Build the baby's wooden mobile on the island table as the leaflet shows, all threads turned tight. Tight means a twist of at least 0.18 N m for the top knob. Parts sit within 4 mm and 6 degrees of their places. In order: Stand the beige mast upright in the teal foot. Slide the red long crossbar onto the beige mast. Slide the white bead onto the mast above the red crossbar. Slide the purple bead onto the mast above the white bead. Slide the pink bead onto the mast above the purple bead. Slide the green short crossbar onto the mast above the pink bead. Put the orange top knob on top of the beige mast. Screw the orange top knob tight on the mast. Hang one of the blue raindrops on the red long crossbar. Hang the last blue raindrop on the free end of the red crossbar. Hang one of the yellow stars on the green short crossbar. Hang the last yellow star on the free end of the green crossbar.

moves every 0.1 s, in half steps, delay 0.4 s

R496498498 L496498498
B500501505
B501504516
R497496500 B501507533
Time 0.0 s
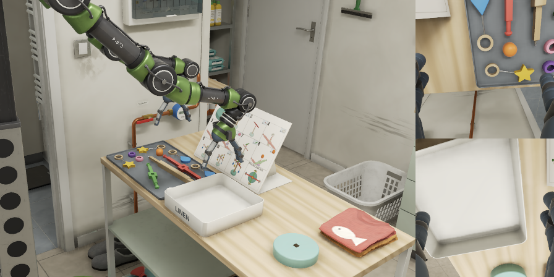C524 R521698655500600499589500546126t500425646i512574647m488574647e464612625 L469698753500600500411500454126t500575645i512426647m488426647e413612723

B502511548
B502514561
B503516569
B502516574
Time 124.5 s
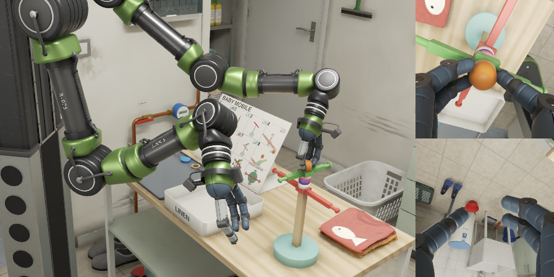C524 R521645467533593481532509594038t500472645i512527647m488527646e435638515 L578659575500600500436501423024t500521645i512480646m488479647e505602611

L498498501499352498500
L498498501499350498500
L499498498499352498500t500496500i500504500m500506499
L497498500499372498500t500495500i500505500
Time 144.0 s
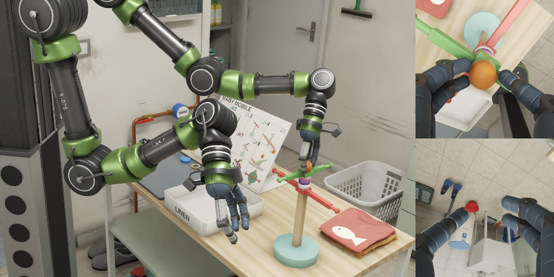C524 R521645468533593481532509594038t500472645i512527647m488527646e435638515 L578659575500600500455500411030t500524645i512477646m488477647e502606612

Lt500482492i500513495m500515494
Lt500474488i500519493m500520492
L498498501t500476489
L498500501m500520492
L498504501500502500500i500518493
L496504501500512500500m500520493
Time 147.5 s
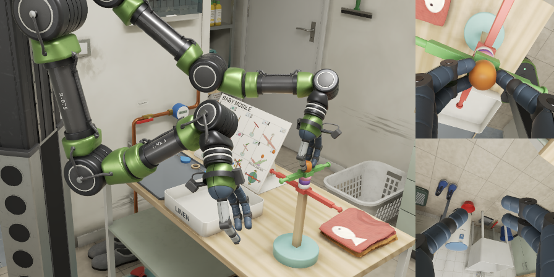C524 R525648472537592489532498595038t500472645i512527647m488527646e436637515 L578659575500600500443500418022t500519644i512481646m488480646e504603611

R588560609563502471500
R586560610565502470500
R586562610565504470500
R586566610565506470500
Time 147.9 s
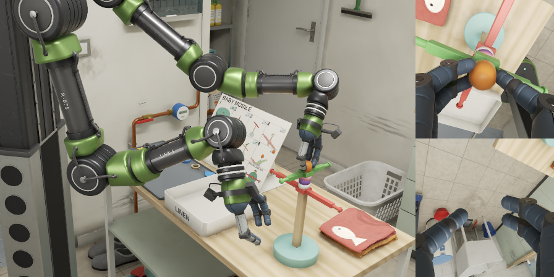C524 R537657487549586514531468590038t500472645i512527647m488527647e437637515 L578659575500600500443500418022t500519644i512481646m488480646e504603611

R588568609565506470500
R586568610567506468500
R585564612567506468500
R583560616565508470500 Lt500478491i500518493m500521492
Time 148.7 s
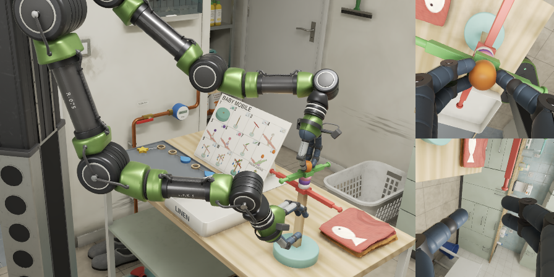C524 R570680528574529561510406534038t500472645i512527647m488527647e445635515 L578659575500600500443500418022t500519644i512481646m488480646e504603611

R540514560519508495500
R521506534
hold
R501498504 L496502501
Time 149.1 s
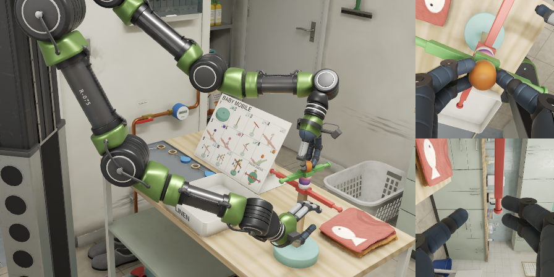C524 R581686545579504561501400506038t500472645i512527647m488527647e456631517 L578659575500600500443500418022t500519644i512481646m488480646e504603611

hold
hold
hold
hold
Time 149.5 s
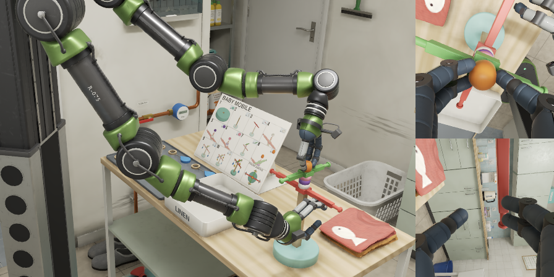C524 R585687550581500559500400500038t500472645i512527647m488527647e464627519 L578659575500600500443500418022t500519644i512481646m488480646e504603611

hold
R497498502
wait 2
R505498506
R513498513 L497502502500500500500
R514498515 L497504502500502500500
R513498513
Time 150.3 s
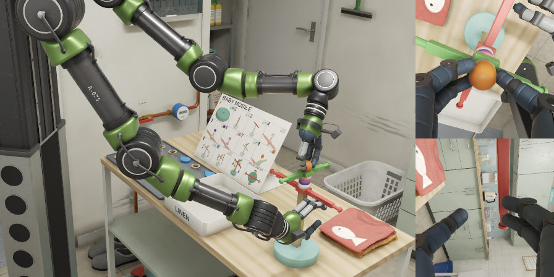C524 R585687551581500559500400500038t500472645i512527647m488527647e464627519 L578659575500600500443500418022t500519644i512481646m488480646e504603611

R507498509
R505498506
hold
hold
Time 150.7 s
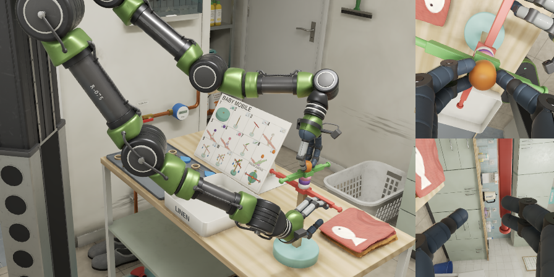C524 R587687552581500559500400500038t500472645i512527647m488527646e467626520 L578659575500600500442500418022t500520644i512481646m488480646e504603611

hold
R502498503
R504498505
hold
L496502501
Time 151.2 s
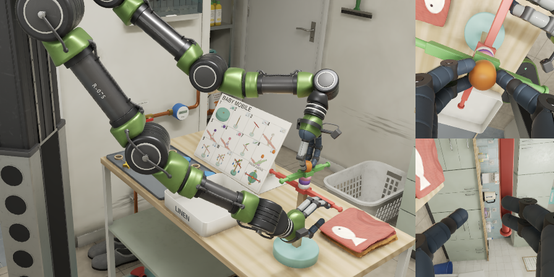C524 R588687553580500559500400500038t500472645i512527646m488527646e469624520 L578659575500600500442500418022t500519644i512481646m488480646e504603611

hold
hold
Ri500500501
L496502501500502500500
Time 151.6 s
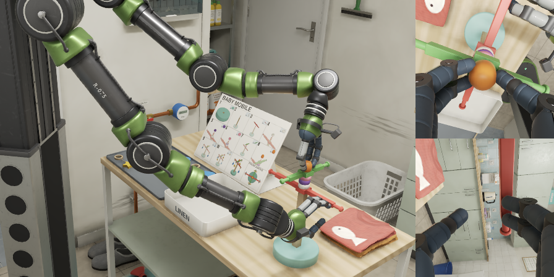C524 R589687553580500559500400500038t500472645i512528646m488527647e470624520 L578659575500600500442500418022t500519644i512481646m488480646e504603611

L496502501500506500500
L496502501500510500500
hold
L496502501498506501500
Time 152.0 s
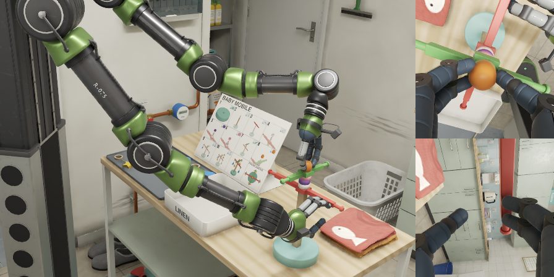C524 R589687554580500559500400500039t500472645i512528647m488527646e470624520 L578659575500600500443500418022t500519644i512481646m488480646e504603611

hold
hold
L496502501500502500500
hold
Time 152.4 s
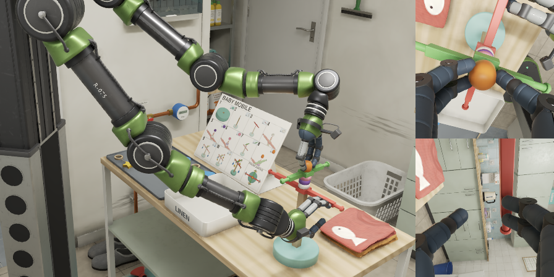C524 R589687554580500559500400500039t500472645i512528647m488527646e470624520 L578659575500600500440500420022t500519644i512481646m488480646e505602611

L496502501500496500500
R494498499i500500499 L494502499500492500500
R490496497 L496502501500490500500
R487498493 L496502501500492500500
R488498494
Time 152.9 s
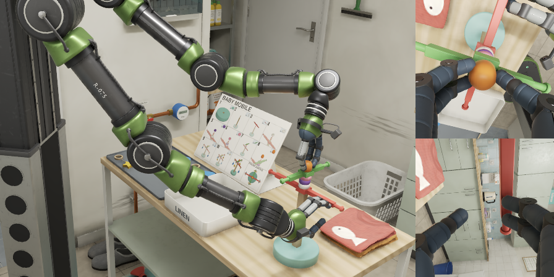C524 R589687554580500559500400500039t500472645i512528647m488527647e470624520 L579659575500600500439500421022t500519644i512481646m488480646e505602611

R492498496
Ri500500501
hold
hold
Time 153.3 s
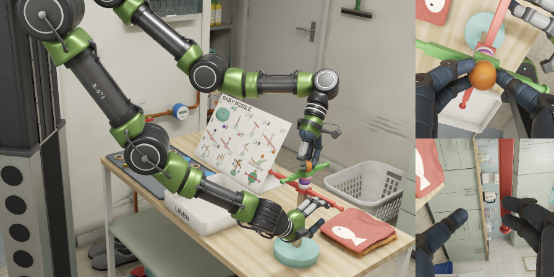C524 R588687553581500559500400500038t500472645i512527646m488527646e468625520 L578659575500600500444500417022t500519644i512481646m488480646e504603611

R488496494 L496502501500496500500
R476496486
R464498477 L496502501500494500500
R460498475
R470498481
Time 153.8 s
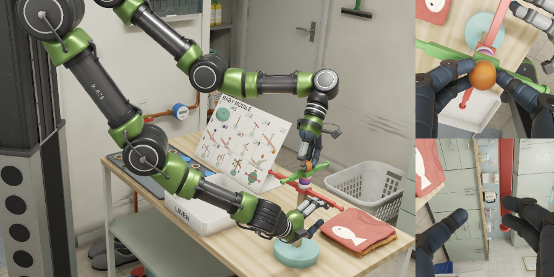C524 R587687552581500559500400500039t500472645i512528647m488527647e467625520 L578659575500600500444500417022t500519644i512481646m488480646e504603611

hold
hold
hold
Lt500484494i500514495m500516494
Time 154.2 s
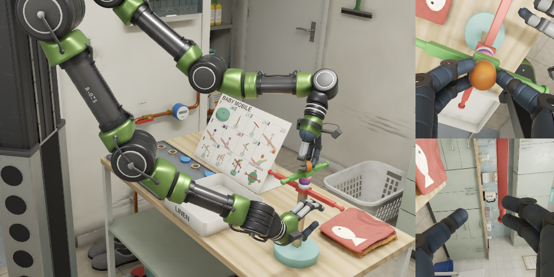C524 R582687549581500559500400500038t500472645i512528647m488527647e461629519 L578659575500600500446500416022t500519644i512481646m488480646e504604611

Lt500494498i500505498m500506498
Lt500501500i500499500m500499500
Lt500502500i500498500m500498500
Lt500503500i500497500m500497500
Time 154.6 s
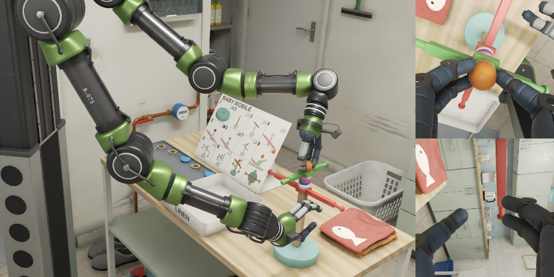C524 R581687548581500559500400500038t500472645i512527647m488527647e459630518 L578659575500600500446500416022t500520644i512481646m488480646e504604611

L497502502t500503500i500497500m500497500
Li500497500m500497500
hold
L496494501t500502500i500498500
L496474501i500498500m500499500
L494454505500498500500t500502501
